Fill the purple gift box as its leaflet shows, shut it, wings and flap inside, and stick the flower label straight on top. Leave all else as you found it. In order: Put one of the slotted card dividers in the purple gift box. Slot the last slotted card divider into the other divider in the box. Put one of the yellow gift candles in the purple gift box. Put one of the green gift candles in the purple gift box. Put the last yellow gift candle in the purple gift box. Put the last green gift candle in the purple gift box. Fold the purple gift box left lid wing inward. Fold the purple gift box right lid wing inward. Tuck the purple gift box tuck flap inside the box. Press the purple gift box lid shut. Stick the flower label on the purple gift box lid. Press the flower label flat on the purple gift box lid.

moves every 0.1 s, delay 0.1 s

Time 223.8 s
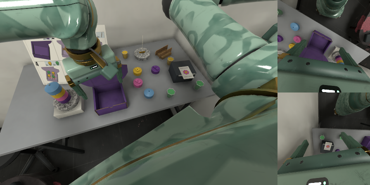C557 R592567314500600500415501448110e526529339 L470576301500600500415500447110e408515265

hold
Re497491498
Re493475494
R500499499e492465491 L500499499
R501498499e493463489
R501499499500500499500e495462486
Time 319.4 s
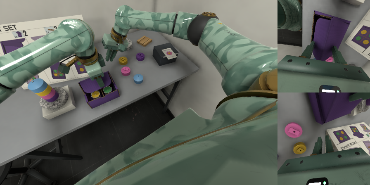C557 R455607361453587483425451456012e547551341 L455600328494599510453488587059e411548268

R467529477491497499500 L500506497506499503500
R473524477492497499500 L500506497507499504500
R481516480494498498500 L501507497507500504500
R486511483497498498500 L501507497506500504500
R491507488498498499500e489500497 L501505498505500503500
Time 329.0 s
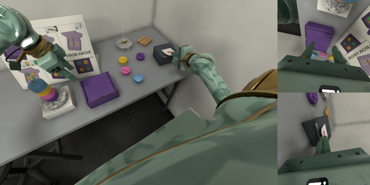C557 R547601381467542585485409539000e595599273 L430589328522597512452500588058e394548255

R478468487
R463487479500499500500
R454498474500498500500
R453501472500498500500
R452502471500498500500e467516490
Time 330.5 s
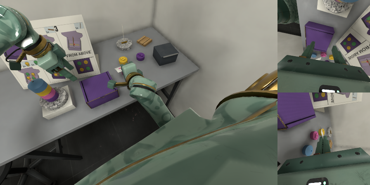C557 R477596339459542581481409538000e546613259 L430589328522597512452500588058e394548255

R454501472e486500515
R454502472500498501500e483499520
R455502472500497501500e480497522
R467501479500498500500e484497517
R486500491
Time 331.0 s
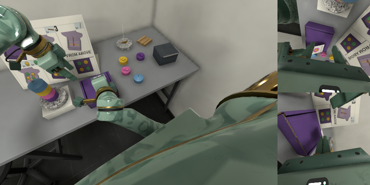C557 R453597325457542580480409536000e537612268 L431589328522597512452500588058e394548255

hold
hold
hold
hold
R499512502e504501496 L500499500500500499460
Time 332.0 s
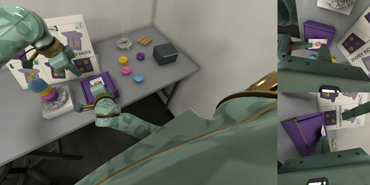C557 R453607325456542579480409537000e540613264 L437595332513599507452500588000e402548262

R501506498e503500500 L523519512495500510500
Re501500500 L520522510496500509500
L513527507497500506500
L505529503
L501520500
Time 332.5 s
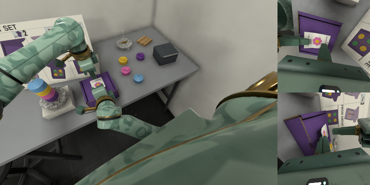C557 R453609324456542579480409537000e541613264 L445608337500600499452501588000e418551270

hold
R500500499
R500500499500501500500 L501499500
hold
hold
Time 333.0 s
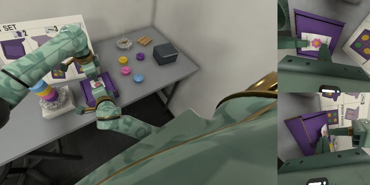C557 R453609324457542580480409537000e541613263 L446610337500600500452500588000e418552270

hold
L499502500
L498504501
L498505501
L500505500
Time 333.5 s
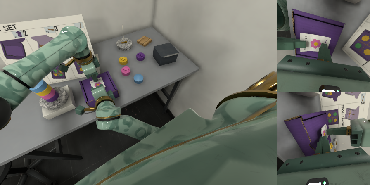C557 R453609324457542580480409537000e541613263 L445612337500600500452500588000e419553270

L501505500
L501505500
L500505500
L500499500
hold
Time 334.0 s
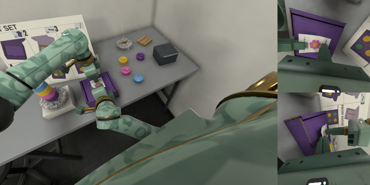C557 R453609324457542580480409537000e541613263 L445613337500600500452500588000e419554270

hold
hold
hold
hold
R500499499500500500512 L500501499
L501503499
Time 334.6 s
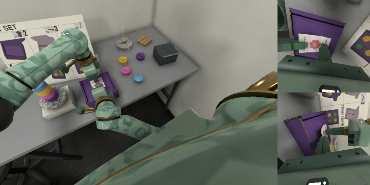C557 R453609324457542580480409537000e541613263 L445613337500600500452500588000e419554270

Re502500509 L501503499500500501500
Re505500518
R502499499499500499500e504500516 L500503500
R504498495497500498500e500500502
R506496490495500497500e496501491
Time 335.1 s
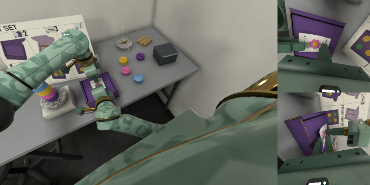C557 R453609324457543579479410538012e541613268 L445613337499600500452500588000e419554270

R507495487494500497500e495500487
R512494490494500497500e498500488 L500500500
R523492499494500497500 L501494499
R533491509494501497500 L503490494
R536491514494501497500 L509491484
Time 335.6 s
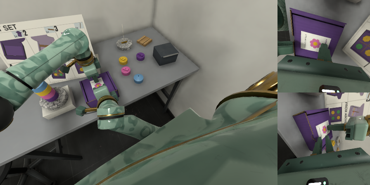C557 R462605320460554574474416548012e543613262 L446611337500600500452500588000e418553270

R535492516493500496500e505500499 L510499479
R534492517493500496500e501500501 L506510487
R529493515495501497500e497500500 L502514496
R516496508497501498500e497500499 L501508499
L501501499
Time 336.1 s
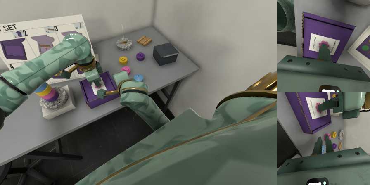C557 R479601328463564568470423556012e544613261 L448613331499600500452499588000e414555268

L501495498
L504491493
L509493483
L510500479
L506508487
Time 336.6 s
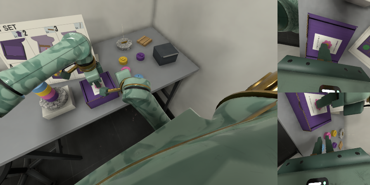C557 R479601328464564567469423557012e544613261 L451611326499600500452499588000e410554266

L502512496
hold
L501500500500501500500
L501491500
L501485500
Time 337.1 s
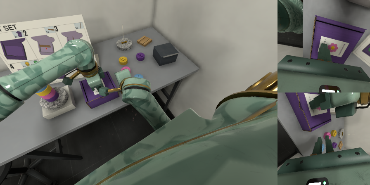C557 R479601328464564567469423557012e544613261 L452613324499600500453500588000e410554266

L500490499
L500496499
R500500500
hold
R505499504499500500540 L499493501500500500540
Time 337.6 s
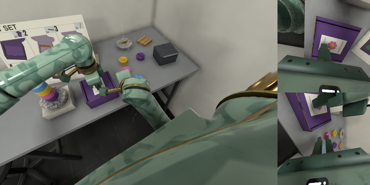C557 R479601328464564567469423557012e544613261 L452609324499600500453500588000e410553266

R515496515498500499540 L496477503500500499540
R524493524496500498540e492499511 L491467504501500498540
R527492527495500498526e489499515 L481467501503500496530
R523493523497500498500 L472471498503500494500
R512496512 L468474496504500492500
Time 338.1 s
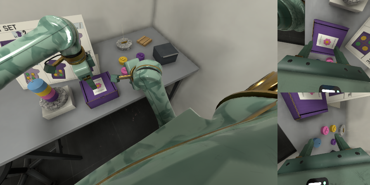C557 R491598340465569563467428561070e540613267 L442593325507600504453499588071e402546262

L468475496504500492500
R501499499 L469475495504500492500
L473479496503500493500
L485489497
R500500500499500500500
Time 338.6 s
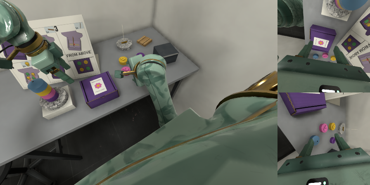C557 R491598341466569564467428561070e540612267 L430584323518598510453500588071e391543253

L501500500500500500500
hold
hold
hold
hold
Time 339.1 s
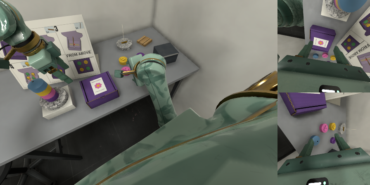C557 R491598341466570563467428561070e539612267 L430584323518598510453500588071e391543253

hold
hold
hold
hold
hold
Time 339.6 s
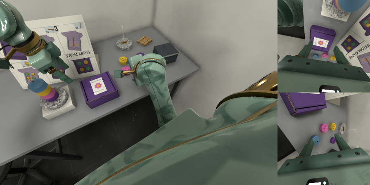C557 R491598341466570563467428561070e539612267 L430584323518598510453500588071e391543253

hold
hold
hold
hold
hold
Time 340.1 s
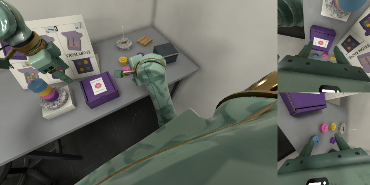C557 R491598341466570563467428561070e539612267 L430584323518598510453500588071e391543253

done
